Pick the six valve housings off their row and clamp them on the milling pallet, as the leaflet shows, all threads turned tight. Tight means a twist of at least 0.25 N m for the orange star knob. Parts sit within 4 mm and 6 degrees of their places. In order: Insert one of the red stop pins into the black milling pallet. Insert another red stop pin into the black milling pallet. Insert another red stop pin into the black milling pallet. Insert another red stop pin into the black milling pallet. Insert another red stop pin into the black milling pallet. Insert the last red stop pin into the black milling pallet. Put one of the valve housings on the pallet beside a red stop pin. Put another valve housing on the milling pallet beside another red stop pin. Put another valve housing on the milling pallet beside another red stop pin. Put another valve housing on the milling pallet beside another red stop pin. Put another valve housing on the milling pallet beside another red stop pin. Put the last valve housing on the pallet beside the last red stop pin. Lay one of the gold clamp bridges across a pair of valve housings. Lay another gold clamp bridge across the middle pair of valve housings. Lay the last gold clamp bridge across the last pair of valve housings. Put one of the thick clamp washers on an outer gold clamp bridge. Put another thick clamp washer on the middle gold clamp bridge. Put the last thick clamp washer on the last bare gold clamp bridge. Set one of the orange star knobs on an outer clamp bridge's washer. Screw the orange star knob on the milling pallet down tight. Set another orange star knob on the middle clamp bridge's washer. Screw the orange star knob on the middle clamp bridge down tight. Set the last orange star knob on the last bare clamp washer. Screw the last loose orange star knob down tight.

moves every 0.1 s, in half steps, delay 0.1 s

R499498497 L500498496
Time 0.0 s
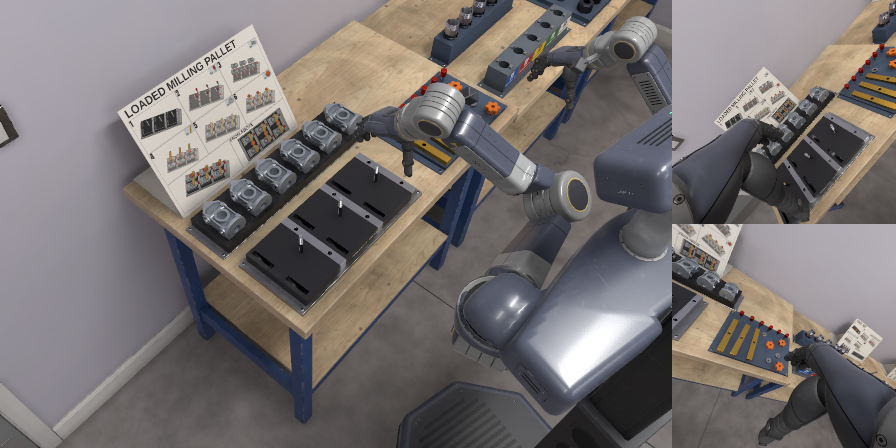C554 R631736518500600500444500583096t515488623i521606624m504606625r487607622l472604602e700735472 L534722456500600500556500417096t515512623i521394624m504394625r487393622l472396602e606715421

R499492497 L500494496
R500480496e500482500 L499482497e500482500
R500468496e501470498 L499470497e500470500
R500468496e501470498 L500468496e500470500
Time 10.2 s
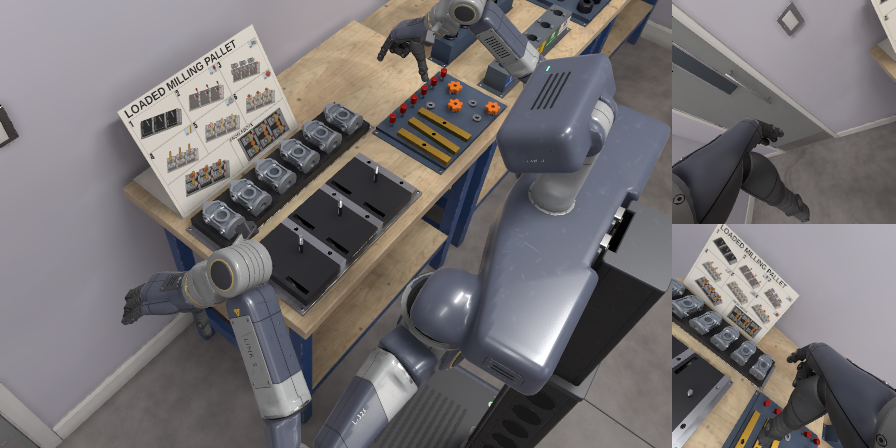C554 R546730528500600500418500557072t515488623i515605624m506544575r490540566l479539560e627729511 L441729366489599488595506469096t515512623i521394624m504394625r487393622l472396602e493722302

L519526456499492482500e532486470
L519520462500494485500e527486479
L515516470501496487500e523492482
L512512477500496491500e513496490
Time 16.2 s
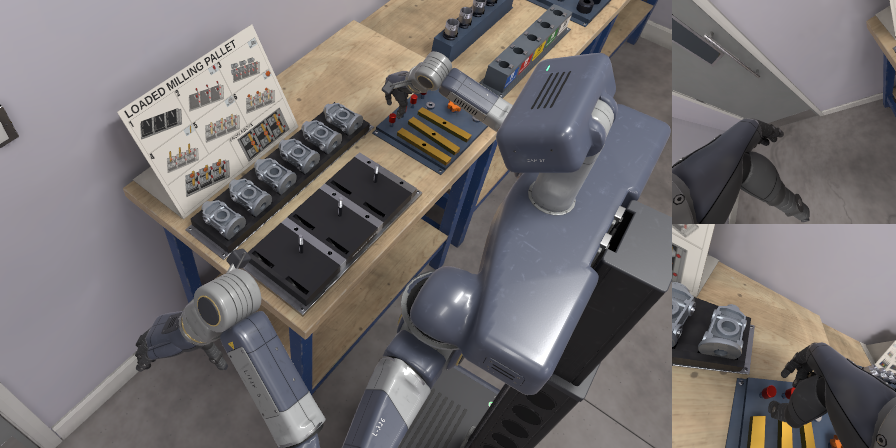C554 R549788556500600500458500591022t515522625i515573626m506544574r490540566l479539560e628757496 L447736354507599487596490476096t515512623i521394624m504394625r487393622l472396602e504718293

R501530498t500506499i500493499
R501524498t500505500i500493500
R503516499500500500500t500504500i500494500e503500499
R503508499t500504500i500495500
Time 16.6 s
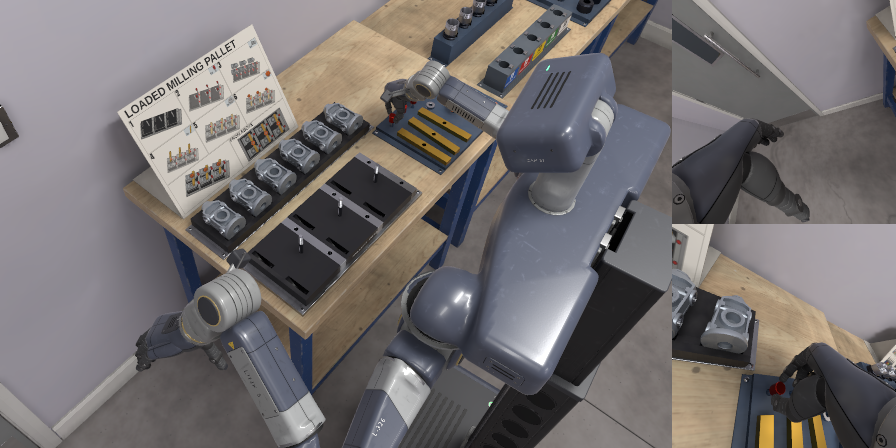C554 R549794556500600500458500591008t515531624i516564626m506544574r490540566l479539560e628760494 L447736354507599487596490476096t515512623i521394624m504394625r487393622l472396602e504718293

Rt500503499i500496499
Rt501508497i501492497m500500498r500500498l500500498
Rt501512496i502488496m500500497r500500497
Rt501513496i502488496m500500497r500500497l500500497
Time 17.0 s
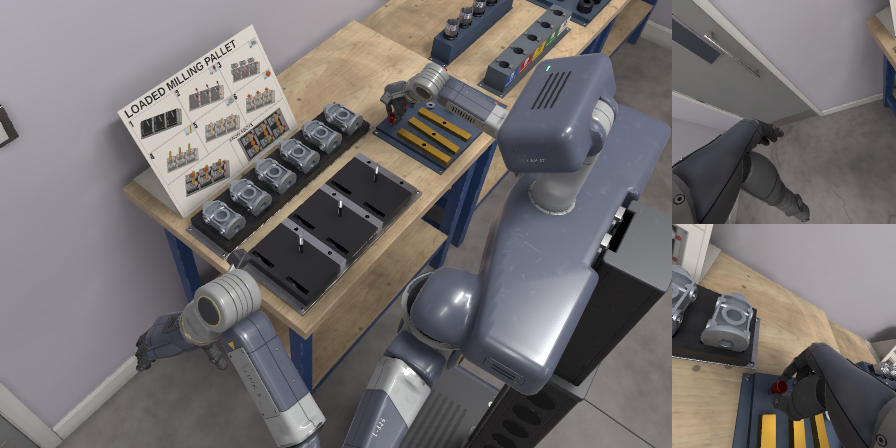C554 R549795555500600500458500591006t515532624i515561626m506544574r490540566l479539559e628760494 L447736354507599487596490476096t515512623i521394624m504394625r487393622l472396602e504718293

Rt501513496i502487496m500500497r500500497
Rt501513496m500500497r500500497l501501498
Rt501514496m500500497r500500497l501501498
R501496498m500500497r500500497l500501498
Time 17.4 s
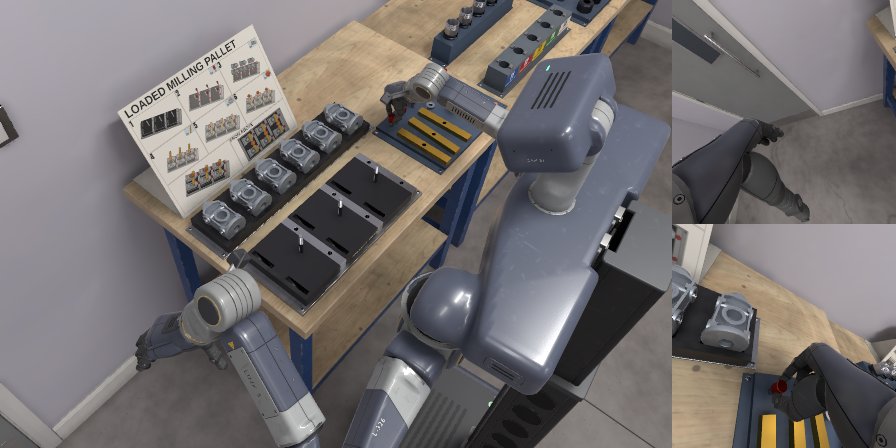C554 R549795556500600500458500591005t515532624i515561625m506544570r490540562l479540556e628760494 L447736354507599487596490476096t515512623i521394624m504394625r487393622l472396602e504718293

R501482498i502486495m500500497l500500498
R502466494500498500500m500500497r500501497l500500498
R503454468500492500500m500500497l500501498
R504448441500488500500
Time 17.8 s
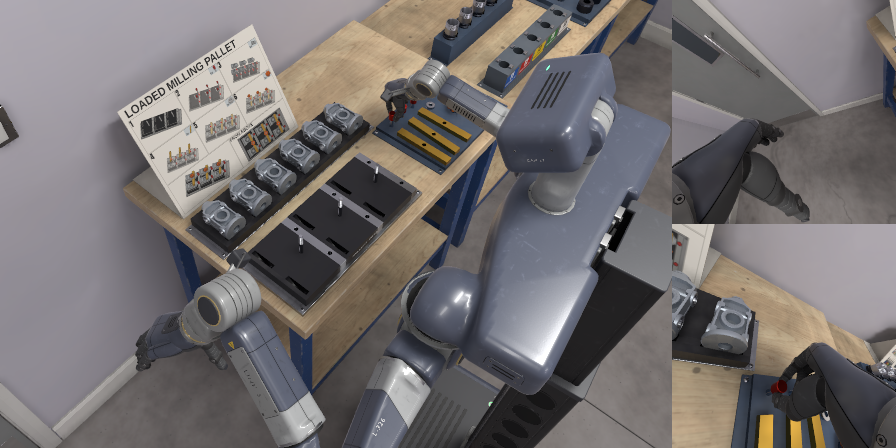C554 R549792555500600500457500590005t515533624i515561625m506544566r490540559l479540553e628759495 L447736354507599487596490476096t515512623i521394624m504394625r487393622l472396602e504718293

R506456415500482500500m500501497r499501499l500501498e526504485
R507470398500478500500e530510476
R508480390498476499500e526516470
R506484389498474499500r500502499e522516468
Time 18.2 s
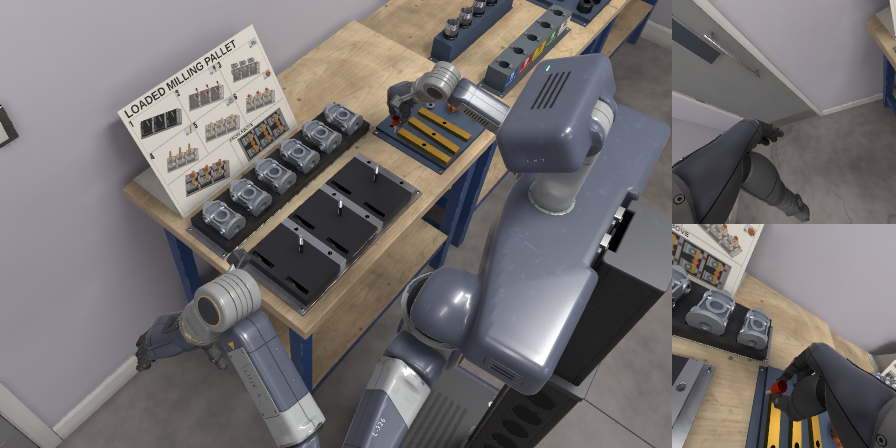C554 R550783538500600501446499584005t515533624i515561625m506545563r490541557l478542551e634760491 L447736354507599487596490476096t515512623i521394624m504394625r487393622l472396602e504718293

R506488389498474499500e521516468
R506494389498476499500e519518467
R507498394498478499500e516518468
R506502407498478499500e515514471
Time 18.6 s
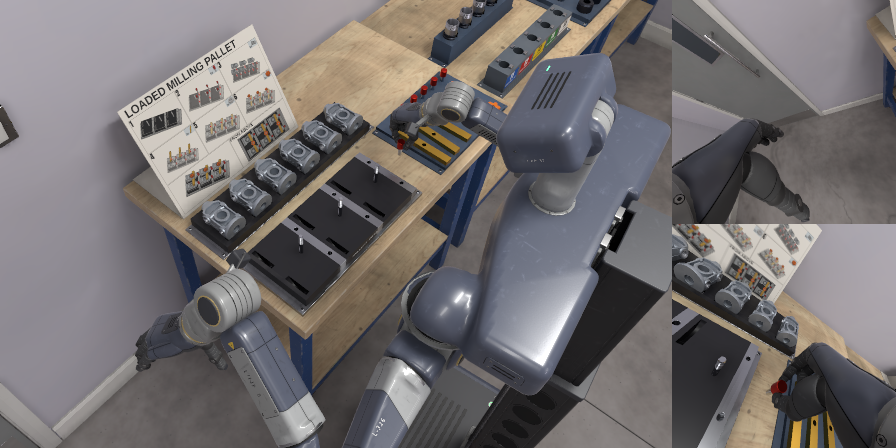C554 R551780514500600501432500573005t515533624i515561625m506545562r490543556l478542551e639764484 L447736354507599487596490476096t515512623i521394624m504394625r487393622l472396602e504718294

R504514434498484499500
R504524465498492499500
R502518486
hold
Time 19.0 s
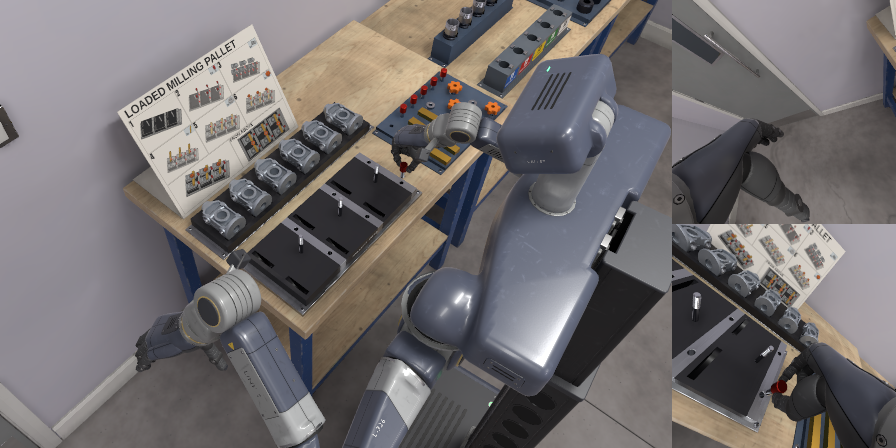C554 R551783500500600500424500565005t515533624i515561625m506545562r490543556l478542551e641767477 L447736354507599487596490476096t515512623i521394624m504394625r487393622l472396602e503718294

hold
hold
hold
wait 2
R504500500
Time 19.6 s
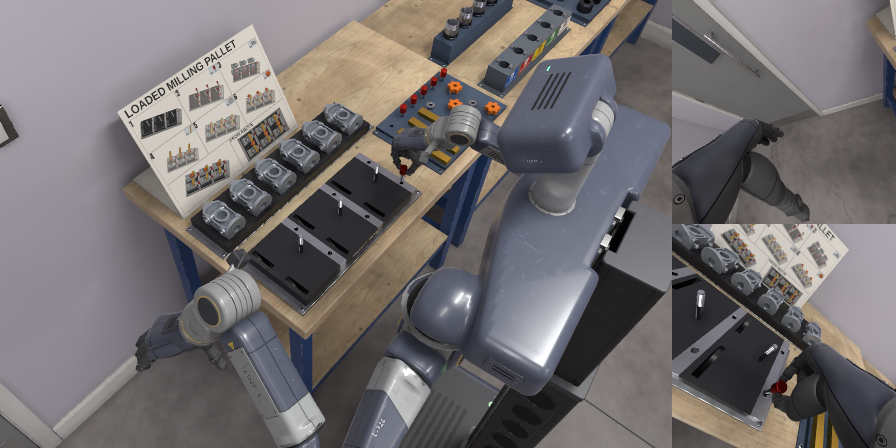C554 R551784499500600500424501565005t515533624i515561625m506545562r490543556l478542551e642767477 L447736354507599487596490476096t515512623i521394624m504394625r487393622l472396602e503718294

hold
hold
hold
R500508500
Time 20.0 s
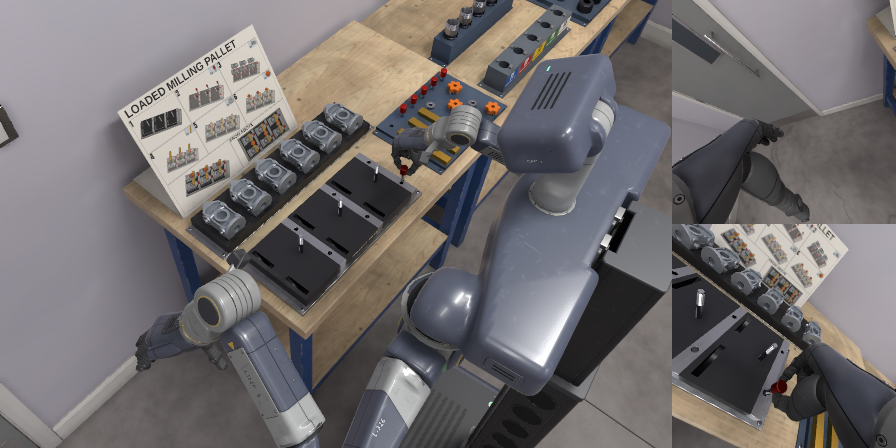C554 R552784499500600500424501565005t515533624i515561625m506545562r490543556l478542551e642767476 L447736354507599487596490476096t515512623i521394624m504394625r487393622l472396602e503718294

R498518499
R500520500
R502514501
hold
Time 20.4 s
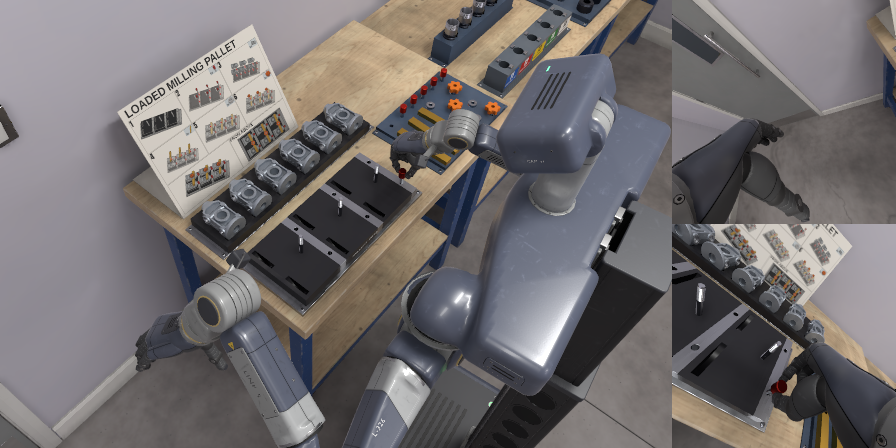C554 R551787499500600500424501565005t515533624i515561625m506545562r490543556l478542551e642768475 L447736354507599487596490476096t515512623i521394624m504394625r487393622l472396602e503718294

R503502499
hold
hold
R502510501e509494500
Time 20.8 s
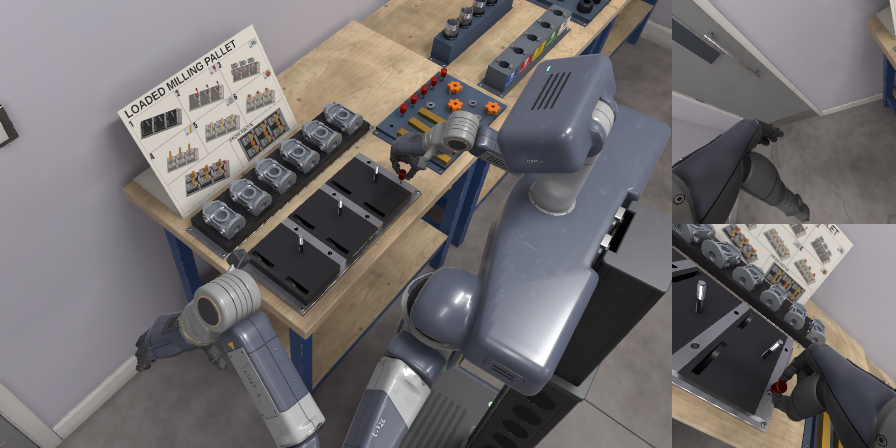C554 R551788499500600500424501565005t515533624i515561625m506545562r490543556l478542551e643768474 L447736354507599487596490476096t515512623i521394624m504394625r487393622l472396602e503718294

R503522499e520490500
R504524500e519488502
R504520500e516488503
R502512501e510494502
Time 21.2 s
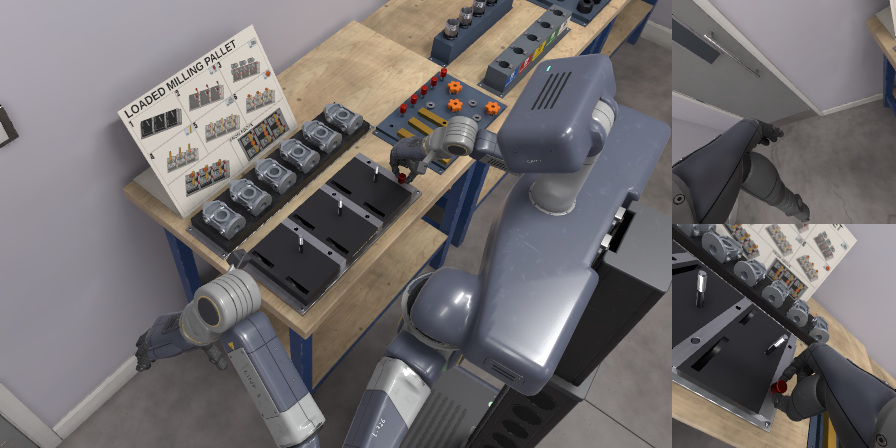C554 R551792499500600500424500565005t515533624i515561625m506545562r490543556l478542551e645766474 L447736354507599487596490476096t515512623i521394624m504394625r487393622l472396602e503718294

R502504501
hold
hold
Rt501511497i502490497e506492507
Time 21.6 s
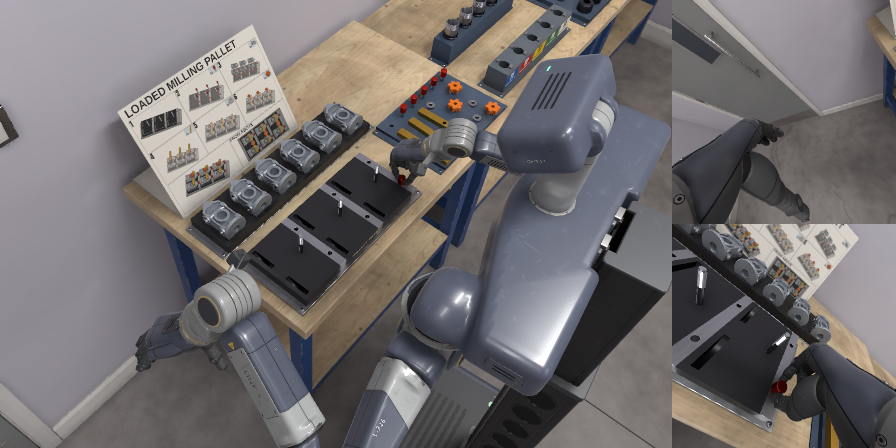C554 R551793499500600500424501565005t515533624i515560625m506545562r490543556l478542551e646765474 L447736354507599487596490476096t515512623i521394624m504394625r487393622l472396602e503718294

Rt500504499i500497499e507488514
Rt500499500i500501500e508486517
R502496501t500498500i500502500e508486517
R502480501t500497500i500503500e501486518
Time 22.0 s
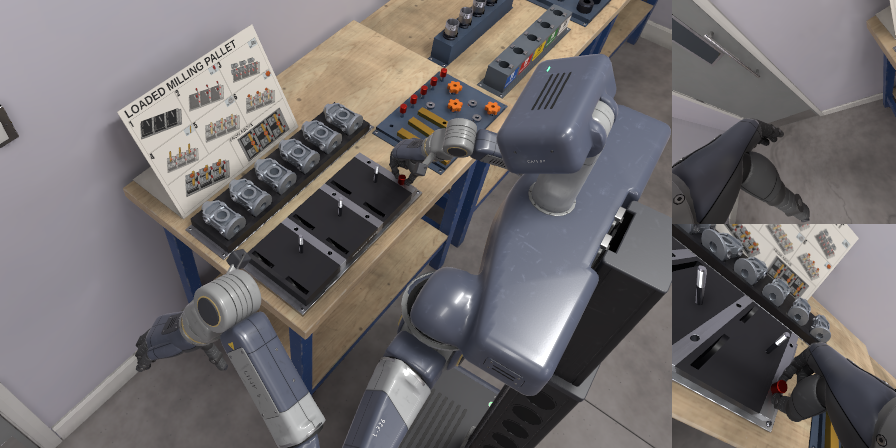C554 R552793500500600500424501565008t515531624i515562626m506545562r490543556l478542551e647763477 L447736354507599487596490476096t515512623i521394624m504394625r487393622l472396602e503718294

R503460508t500496500i499504500e493490521
R505454535500506500500t500489500i499511500m500499505r500498503l500498504e490490528
R506460566502512501500m500499504l500499503e485488530
R508472588500518500500i500506500m500499507r500498506l501498505e483494525
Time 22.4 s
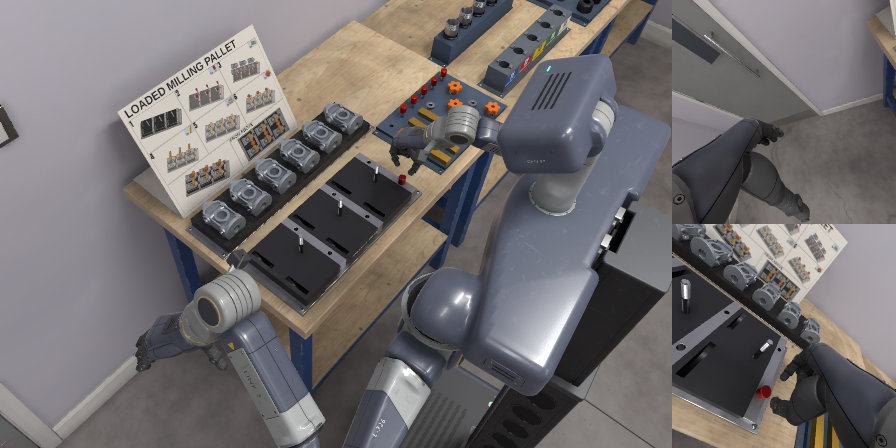C554 R552785505500600500426500567019t515523624i515570626m506544565r490542558l478540553e646760481 L447736354507599487596490476096t515512623i521394624m504394625r487393622l472396602e503718294

R509482600500520500500m500500506l501499503
R510488602500520500500m500500506
R510492602502520501500m500500502r500500502l500500502
R510494602502520501500m500500502r500500502
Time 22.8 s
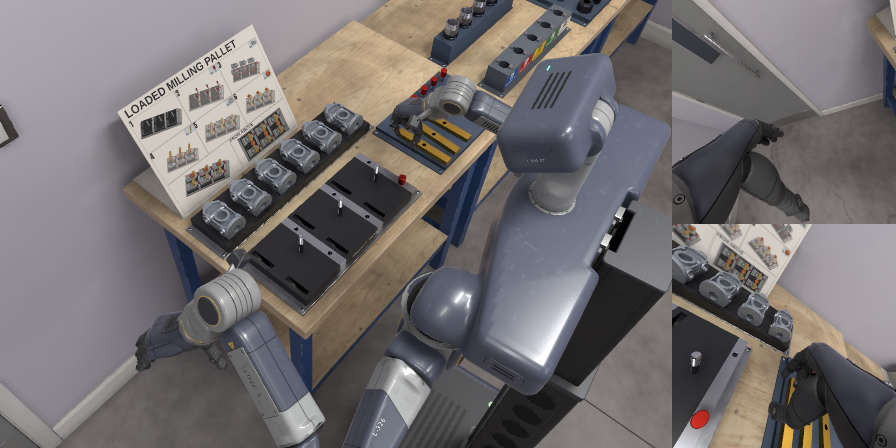C554 R554782527501600499436501577025t515519624i515574626m506544572r490541562l479539556e643758488 L447736354507599487596490476096t515512623i521394624m504394625r487393622l472396602e503718294

R510498602502520501500r500500502l500500502e484478532
R511504601502520501500m500500502r500500502e484476532
R511506601502520501500r500500502l501500502
R510508594502518501500
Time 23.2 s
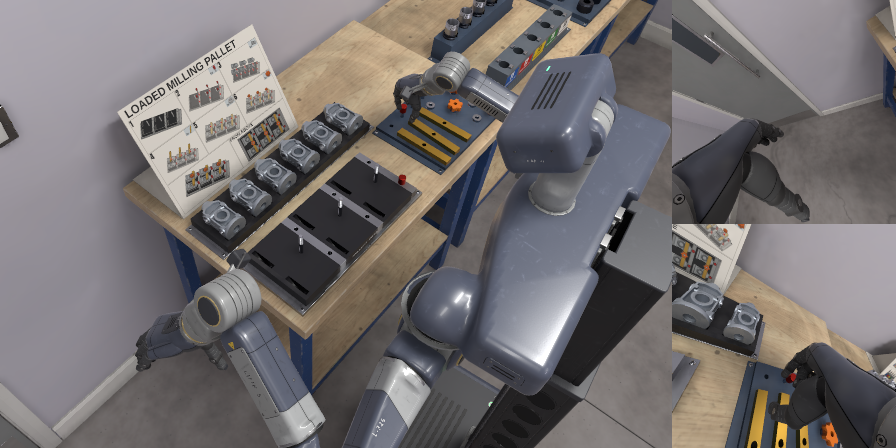C554 R556782549500600499449501586025t515519624i515574626m506544574r490541565l478539559e639753495 L447736354507599487596490476096t515512623i521394624m504394625r487393622l472396602e504718293

R508512582502516501500
R507520555502510501500
R505526528502506501500
R503518508
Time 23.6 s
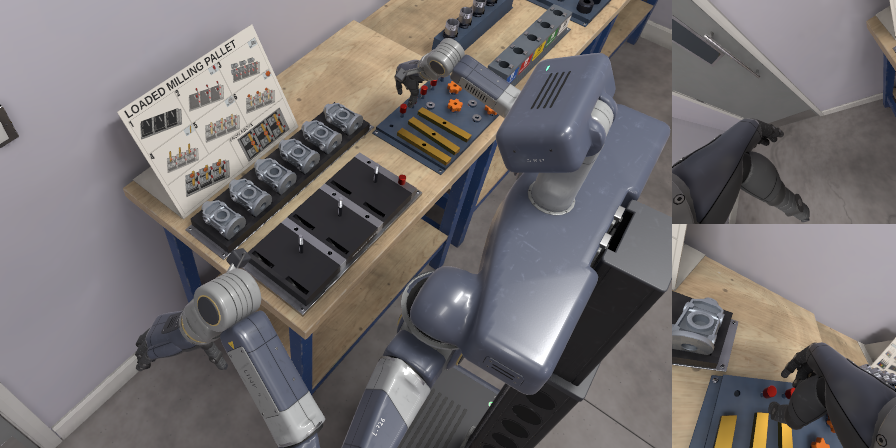C554 R557786565500600499457501590025t515519624i515574626m506544574r490541566l479539560e634751499 L447736354507599487596490476096t515512623i521394624m504394625r487393622l472396602e504718293

R503506499
hold
hold
hold
hold
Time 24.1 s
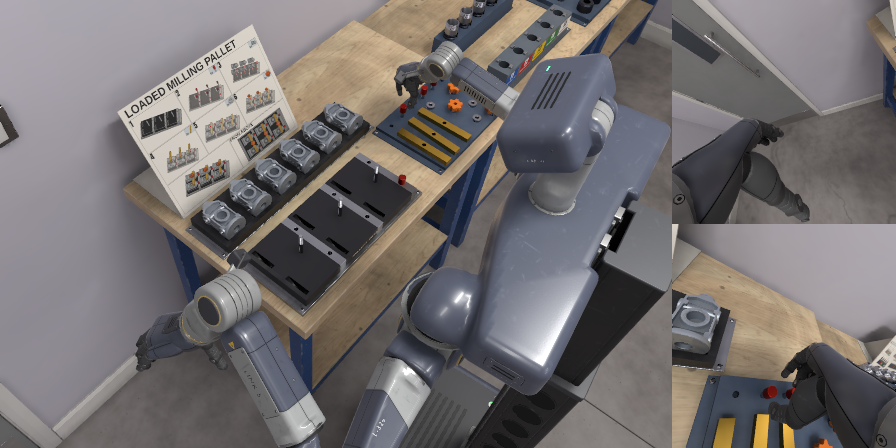C554 R557787565500600500458500591025t515519624i515574626m506544574r490541566l479539560e633752499 L447736354507599487596490476096t515512623i521394624m504394625r487393622l472396602e504718293

hold
R501498498
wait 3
R503510499t500505500i500494500e502498501
R503520499
R503526499t500505500i500494500
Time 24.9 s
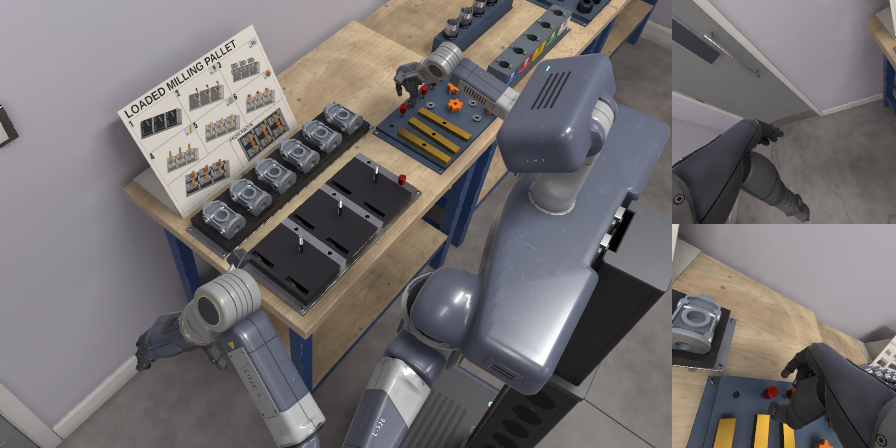C554 R557788565500600500458500591023t515520624i515573626m506544574r490541566l479539560e633752499 L447736354507599487596490476096t515512623i521394624m504394625r487393622l472396602e504718293

R501530498t500504500i500494500
R501526498t500504500i500494500
R501516498t500504500i500493500
R503506499t500504500i501493500
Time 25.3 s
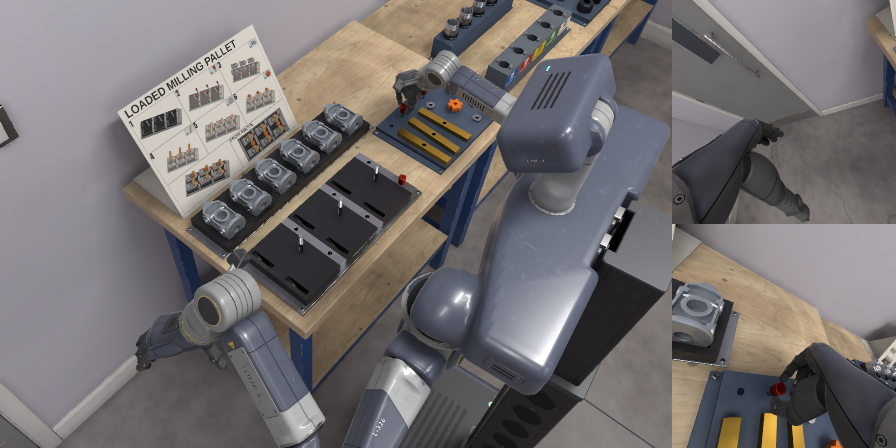C554 R557794565500600500458500591013t515526624i515565626m506544574r490541566l479539560e633754497 L447736354507599487596490476096t515512623i521394624m504394625r487393622l472396602e504718294

Rt500504500i501493500
Rt500502500i501496500
Rt500505499i501493498m500500499r500500499l500500499
Rt501511497i502489496m500500497r500500497l500500497
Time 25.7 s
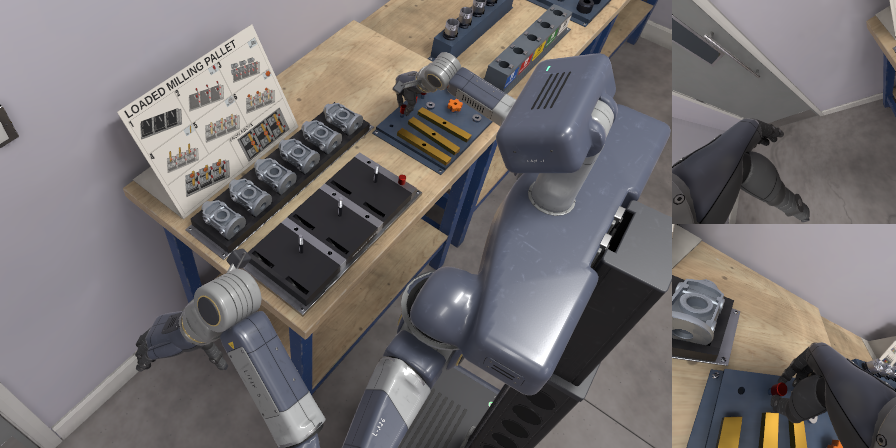C554 R557795565500600500458500591008t515528625i516560627m506544574r490541566l479539560e633755497 L447736354507599487596490476096t515512623i521394624m504394625r487393622l472396602e504718293

Rt501515495i502485494
Rm500500497r500500497l501500497
Rt502516495i503484494m500500497r500500497l501501497
R501496498t502516496m500500497
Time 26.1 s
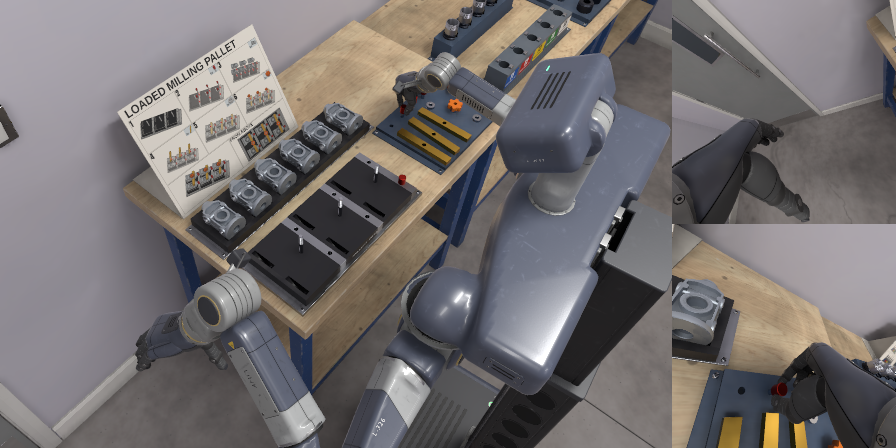C554 R557795565500600500458500591007t515529624i516558626m506544571r490540563l479539557e633755497 L447736354507599487596490476096t515512623i521394624m504394625r487393622l472396602e504718294

R501482498m500500497r500500497l500500498
R499464493500498500500m500500497l500500498
R488454473500494500500m500500497r500501497l500500498
R477450448500488500500e505484509
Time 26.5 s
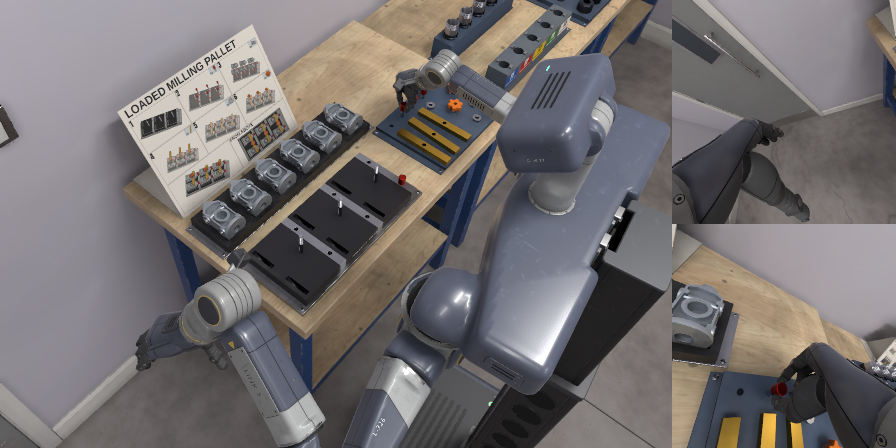C554 R557792565500600500457500591006t515530624i517558626m506544567r490540560l479540554e633754497 L447736354507599487596490476096t515512623i521394624m504394625r487393622l472396602e504718293

R465456426500482500500m500500497r500501498l500501498e504490506
R457468412500478500500e499498502
R452478405500476500500e493504501
R453484403500474500500t503515495m500501499r499501499l500501499e488504502
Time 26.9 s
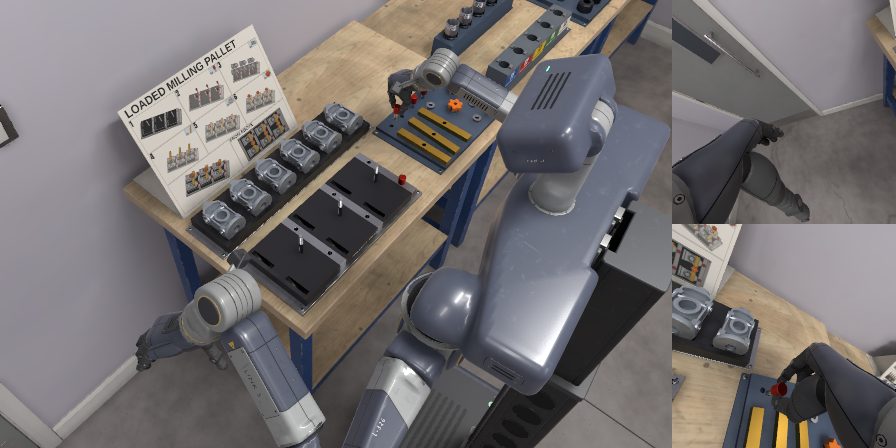C554 R549783550500600500447500584006t515530624i517558626m507544564r490541557l479541551e634752498 L447736354507599487596490476096t515512623i521394624m504394625r487393622l472396602e504718293

R453490403498474499500e483506504
R453492403498476499500e476506505
R455498408498478499500e473506506
R461502420500480500500e475506507
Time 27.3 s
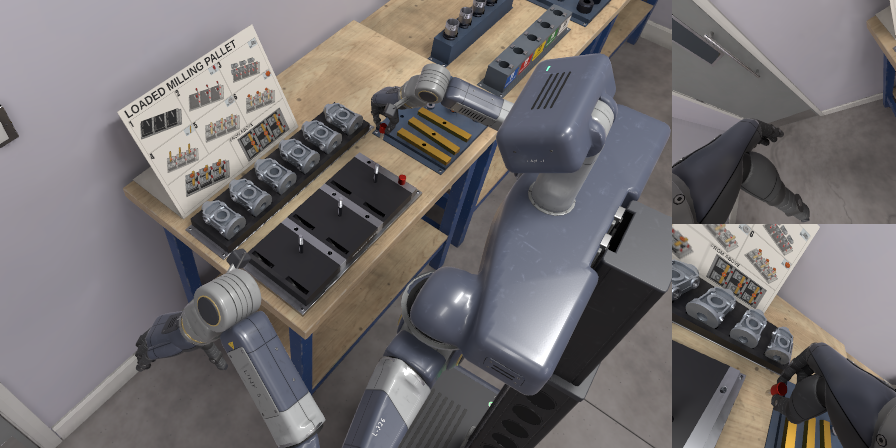C554 R538780529500600500432500573007t515530624i517558626m507545563r490542556l478542551e631753499 L447736354507599487596490476096t515512623i521394624m504394625r487393622l472396602e504718294

R474512443500486500500t504515496r500501500
R487520470499492502500
R494516489499496502500
hold
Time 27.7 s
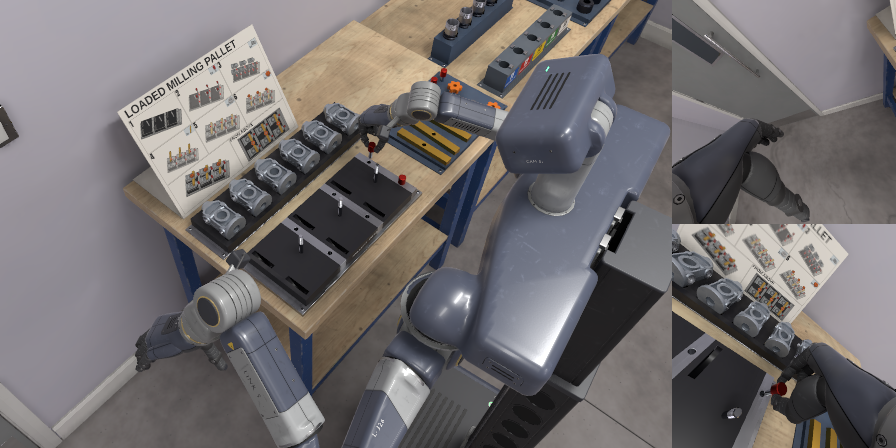C554 R532783516500600500424500565007t516530624i517558626m507545563r490543556l478542551e627756498 L447736354507599487596490476096t515512623i521394624m504394625r487393622l472396602e504718293

R503500499
hold
R503500499
R502508501
R503516503
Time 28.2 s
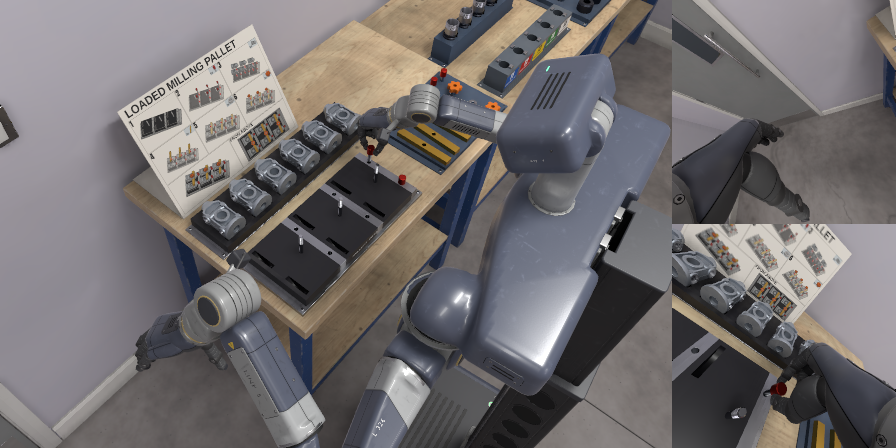C554 R531784516500600500424500565007t516530624i517558626m507545563r490543556l478542550e627756498 L447736354507599487596490476096t515512623i521394624m504394625r487393622l472396602e504718293

R503518503
R504514502
R503508499
hold
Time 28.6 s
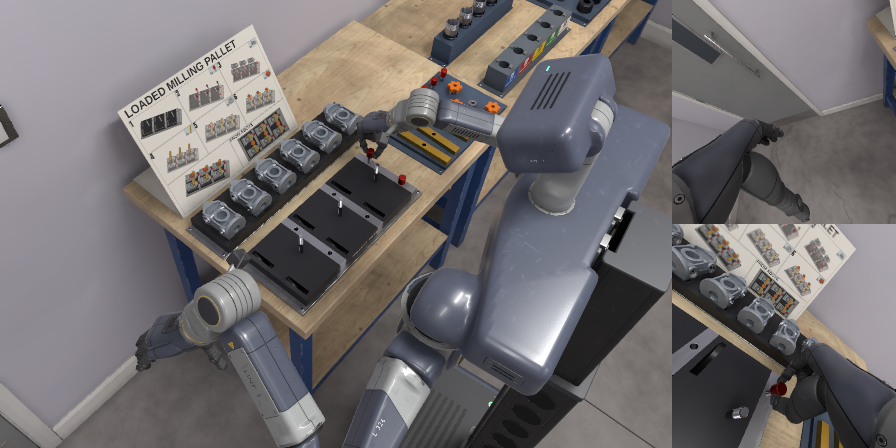C554 R532787516500600500424500564007t516530624i517558626m507545563r490543556l478542550e628758496 L447736354507599487596490476096t515512623i521394624m504394625r487393622l472396602e504718293

hold
hold
R502510501
R500522500
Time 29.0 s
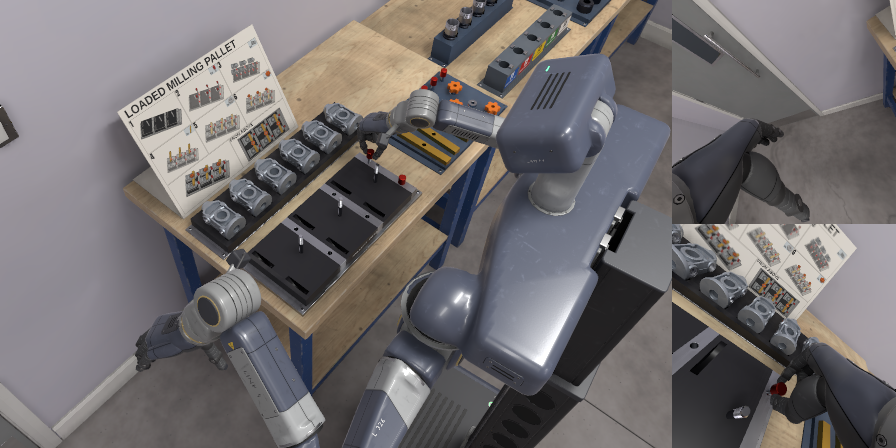C554 R532788516500600500424500565007t516530624i517558626m507545563r490543556l478542550e628758496 L447736354507599487596490476096t515512623i521394624m504394625r487393622l472396602e504718293

R500524500
R500520500
R502512501
hold
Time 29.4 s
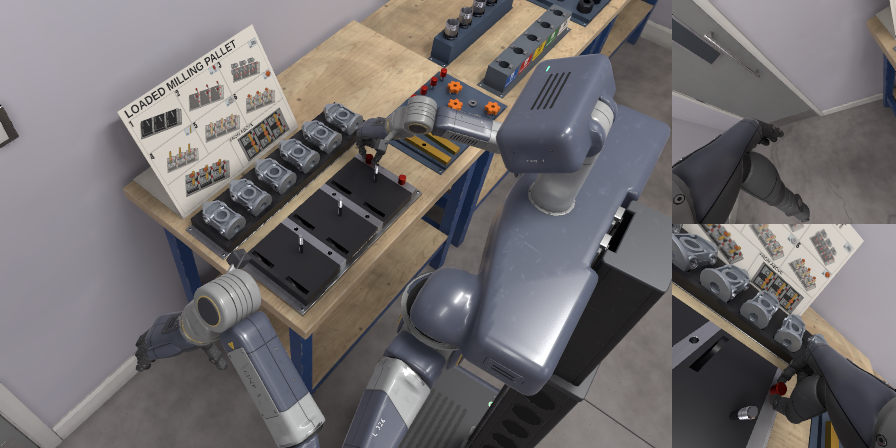C554 R531793517500600500424500565007t516530624i517558626m507545563r490543556l478542550e628760494 L447736354507599487596490476096t515512623i521394624m504394625r487393622l472396602e504718294

hold
Rt502512497i501489496
Rt501504499i500496499
Rt500499500i500501500
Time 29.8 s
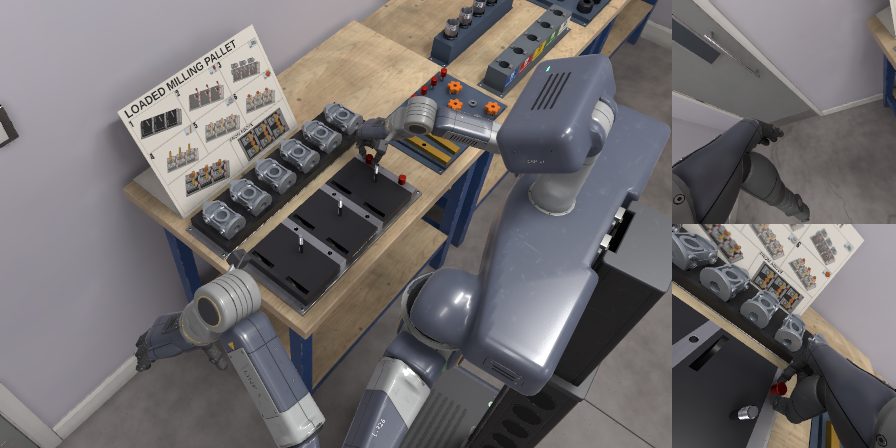C554 R531793517500600500424500565007t516529624i517558626m507545563r490543556l478542550e628760494 L447736354507599487596490476096t515512623i521394624m504394625r487393622l472396602e504718293

R503496499t500498500i500502500
R502478501t500497500i500503500
R506458507t500496500i500504500e498476521
R520454530500506500500t499489500i499514500m500498503r500498503l500499504e506470522
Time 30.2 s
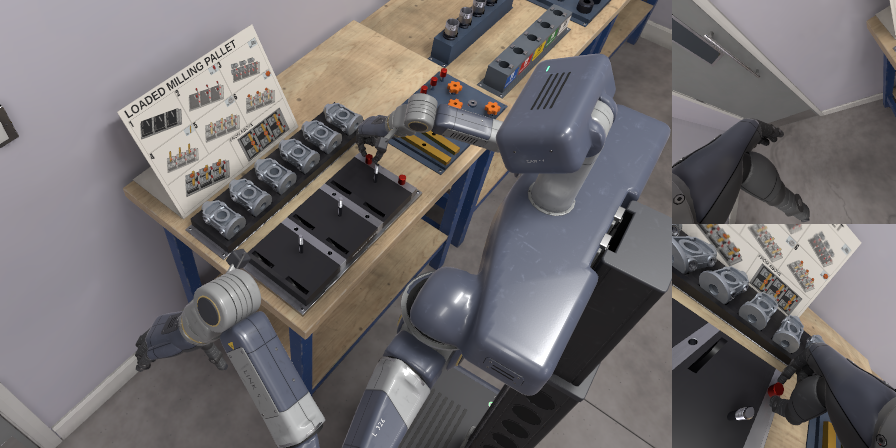C554 R531790517500600500424500565012t516526624i517561626m507545563r490543556l478542550e628760494 L447736354507599487596490476096t515512623i521394624m504394625r487393622l472396602e503718294

R534458556500514500500t499492500m500500506r500497504l500499503
R547470577500518500500t499496500m500500507r500498507l501498505
R552480586500518500500i499502499m500500506l500499502
R554488591500518500500m500499505r500500504l500500502e523480503
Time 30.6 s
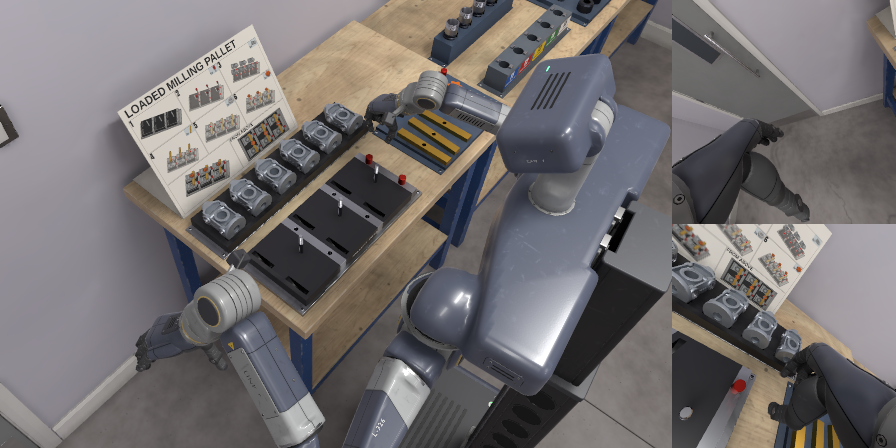C554 R539782530500600500431500572026t515518624i516574626m507544570r490540562l478540555e631755497 L447736354507599487596490476096t515512623i521394624m504394625r487393622l472396602e504718293

R554492591500520500500l500500502e520480504
R556496592500520500500m500500502r500500502e515484505
R554500591500520500500e511486505
R554504591500520500500l501500502e507488505
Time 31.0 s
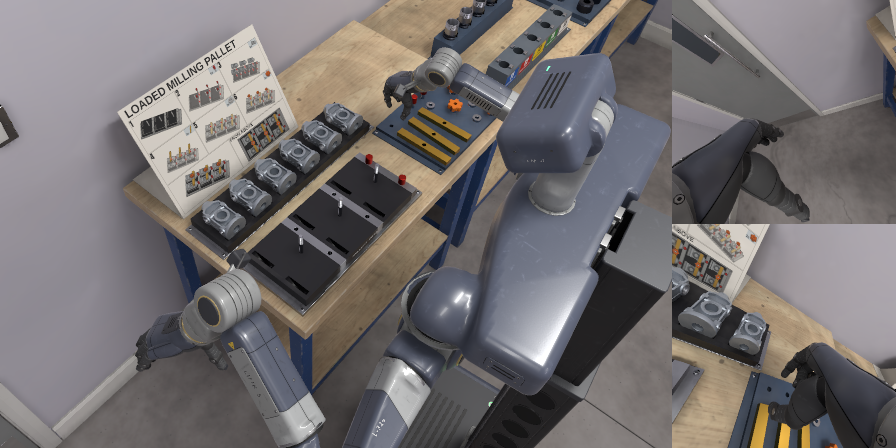C554 R551781550500600500442500581025t515519624i515574625m507543574r490540565l478540557e635751498 L447736354507599487596490476096t515512623i521394624m504394625r487393622l472396602e504718293

R553506588502520501500e501488507
R551510583502518501500e499488508
R544512574502516501500l500499501
R530520548500512500500
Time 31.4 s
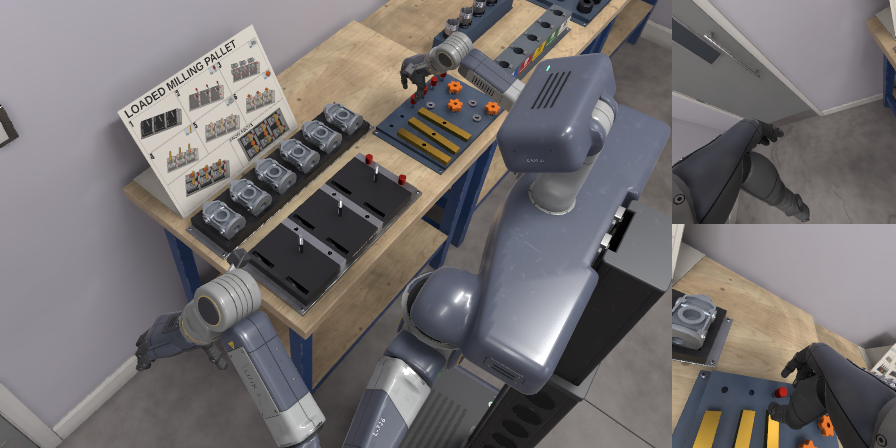C554 R562783569500600499454500589025t515519624i515574625m507544574r490540566l479540559e636748500 L447736354507599487596490476096t515512623i521394624m504394625r487393622l472396602e504718293

R516524524501506498500
R506516507503502499500
R503506499
hold
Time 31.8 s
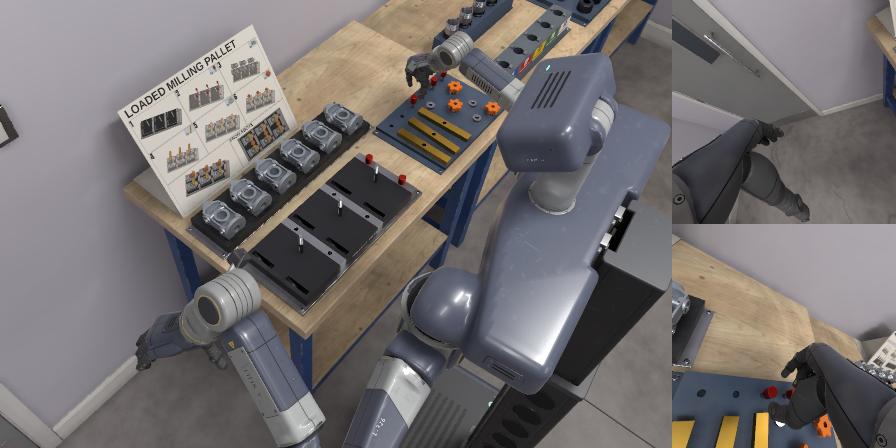C554 R565787575500600500458500591025t515519624i515574625m507544574r490540566l478539560e635748500 L447736354507599487596490476096t515512623i521394624m504394625r487393622l472396602e504718293

hold
R503508499t500504500i500497500
R503520499t500505500i500496500
R503526499t500505500i500496500
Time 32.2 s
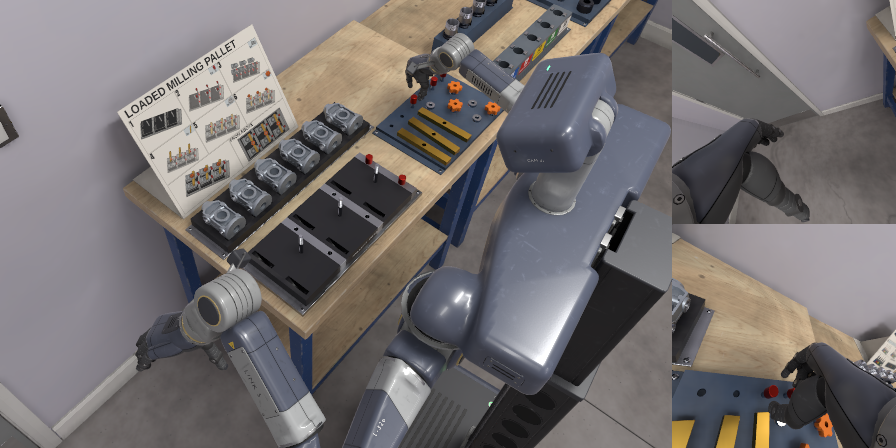C554 R565789575500600500458500591022t515521624i515572625m507544574r490540566l478539560e635749500 L447736354507599487596490476096t515512623i521394624m504394625r487393622l472396602e504718293

R501528498t500504500i500496500
R501524498t500504500i500496500
R501516498t500504500i500496500
Rt500504500i500496500
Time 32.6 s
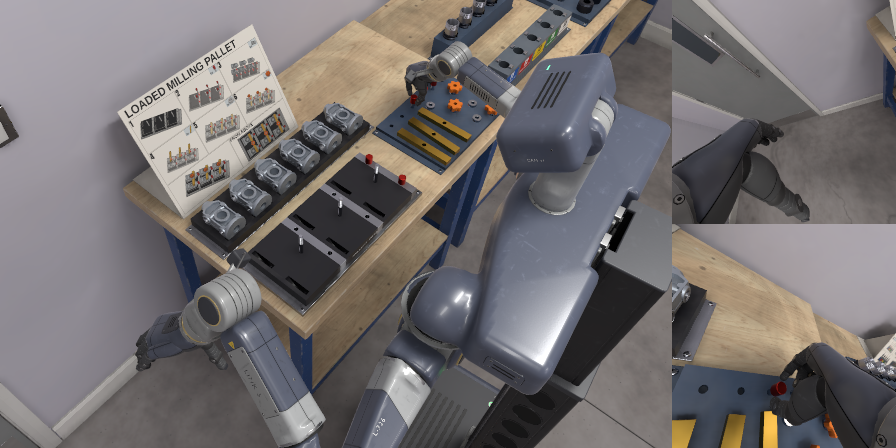C554 R565794575500600500458500591015t515526624i515568625m507544574r490540566l478539560e634752498 L447736354507599487596490476096t515512623i521394624m504394625r487393622l472396602e504718293

Rt500504500i500496500
Rt500504500i500496500
Rt500504500i500496500
Rt499505500i500495500
